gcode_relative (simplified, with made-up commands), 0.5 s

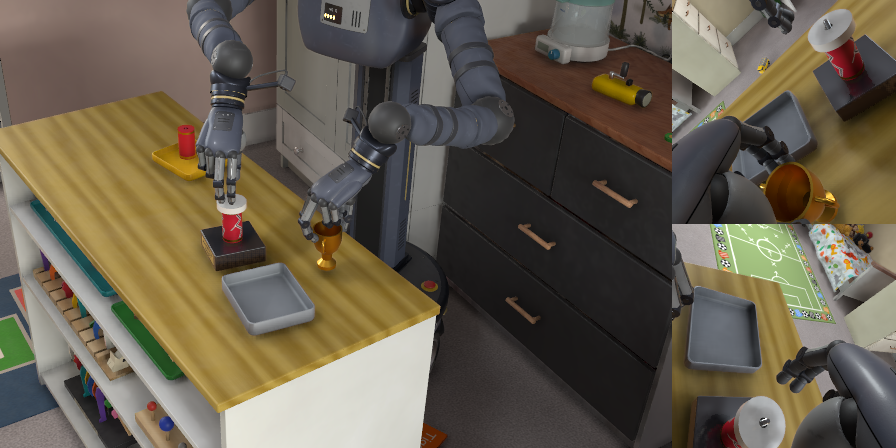R 701 114 149, 0 0 -100, 91 42 0, 68, tips 15 5 124, 24 88 125, 6 88 125, -10 40 66, -21 39 60. L 653 291 94, 0 0 -100, -86 50 0, 46, tips 15 -17 124, 24 -78 126, 7 -78 125, -10 -43 56, -22 -42 51. Camera 1821 978 960, -73 -42 -53, -52 85 4

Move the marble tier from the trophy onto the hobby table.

T1 G91 G1 X0.7 Y0.9 Z-3.9 A-0.2 B0.1 C-0.4 S65.7
T1 M100 (thumb) 0.0 2.1 0.1
T1 M100 (index) 0.0 -1.6 0.0
T2 G91 G1 X0.3 Y0.6 Z-2.9 A0.0 B0.0 C0.0 S30.8
